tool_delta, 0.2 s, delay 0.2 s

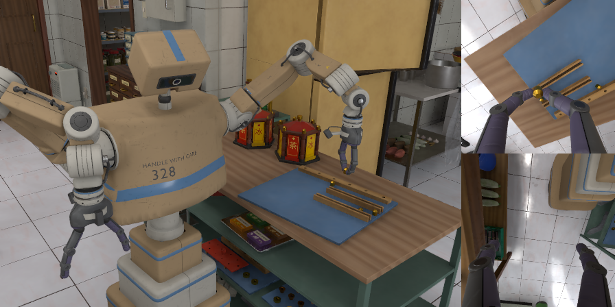R -289 601 840, 0 100 0, 73 0 68, 126, tips 0 -74 146, 0 74 147. L 376 593 1317, 0 100 0, -21 0 98, 12, tips 0 14 146, 0 -14 146. Base. Camera 790, 0 38 92, 100 -1 0

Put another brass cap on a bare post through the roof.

R500500500500500500500 L500500500500500500488t500493497i500511496 B450504500
